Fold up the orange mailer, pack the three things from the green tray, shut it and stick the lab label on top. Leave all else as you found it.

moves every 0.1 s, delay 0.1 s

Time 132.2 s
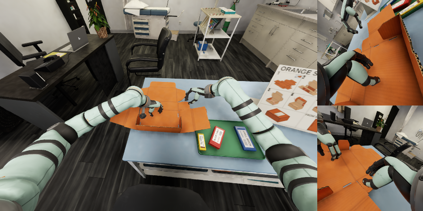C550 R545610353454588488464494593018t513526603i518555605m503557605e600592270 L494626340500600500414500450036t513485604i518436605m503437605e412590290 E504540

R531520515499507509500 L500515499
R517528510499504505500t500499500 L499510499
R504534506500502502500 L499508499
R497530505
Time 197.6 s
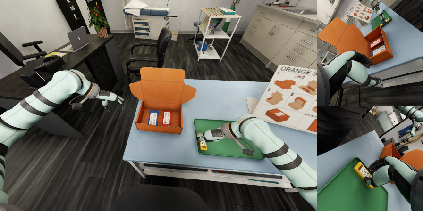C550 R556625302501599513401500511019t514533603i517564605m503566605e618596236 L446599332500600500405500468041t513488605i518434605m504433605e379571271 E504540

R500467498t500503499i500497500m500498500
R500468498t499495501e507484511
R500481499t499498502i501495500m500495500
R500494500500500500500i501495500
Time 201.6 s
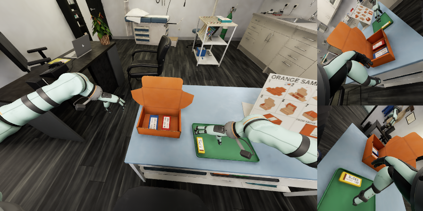C548 R556619307501600508417496556081t513483600i518594601m503595602e630572243 L446601336500600500405500468041t513488605i518434605m504433605e378564275 E504540

R499507500497525504500t500496498i500499501m500499501
R499507500498526503500t500501500
R498506500498526503500t500505502i500497501m500498501e491525495
R498506500498525504500t500499500i500501500m500501500
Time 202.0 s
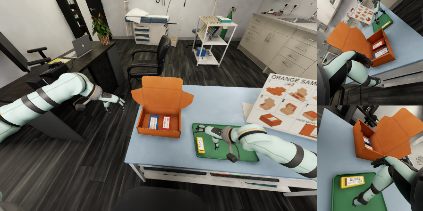C548 R555623307497600504445495583081t513484600i518593602m503594603e627581240 L446601336500600500405500468041t513488605i518434605m504433605e378564275 E504540

R499507500498525503500t500501501i500501500m500501500
R499507500497525503500i500502499
R499507500497525503500
R499507500498525503500
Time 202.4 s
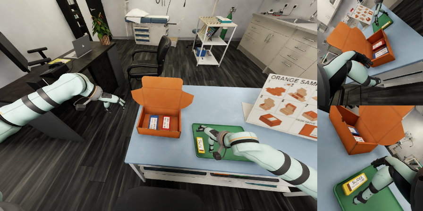C548 R555627308493600502481497598081t513484601i518593602m503594603e622591239 L446601336500600500405500468041t513488605i518434605m504433605e378564275 E504540

R499506500498523503500
R499504500498519503500
R499503499499513501500
R499501499499506500500
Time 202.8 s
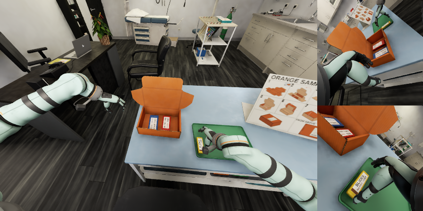C548 R554629308489599502510499600081t513485601i518594602m503594603e616600240 L446601336500600500405500468041t513488605i518434605m504433605e378564275 E504540

hold
hold
R500505499500501500500
R499512498501502500500
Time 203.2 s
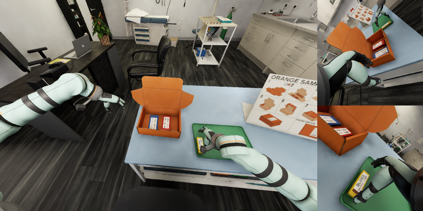C548 R554631308489599501512500599081t513485601i518594602m503594603e615601240 L446601336500600500405500468041t513488605i518434605m504433605e378564275 E504540

R499513498
R500511499500501500500
R500510499
R500509499
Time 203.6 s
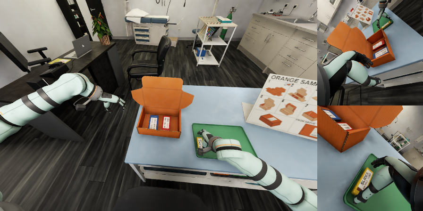C548 R554637308489599502514500599081t513485601i518594602m503594603e613603237 L446601336500600500405500468041t513488605i518434605m504433605e378564275 E504540

R500508499
R500506499
R500503499
hold
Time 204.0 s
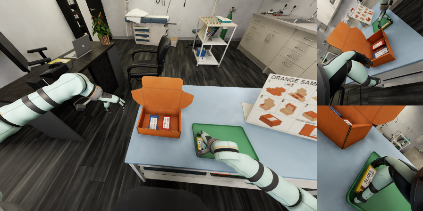C548 R553640308489599502514500599081t513485601i518594602m503594603e613604236 L446601336500600500405500468041t513488605i518434605m504433605e378564275 E504540

hold
Rt500503502i500497502m500496502
Rt500506503i500495503m500494502
Ri500494503m500493502
Rt500502501i500494502m500493501
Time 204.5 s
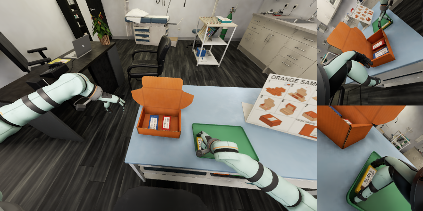C548 R554640308489599502514499599081t513487603i518591604m503594604e613604236 L446601336500600500405500468041t513488605i518434605m504433605e378564275 E504540

Ri500498501m500493501
Ri500501500
hold
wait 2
Rt500505502i500498501m500501500
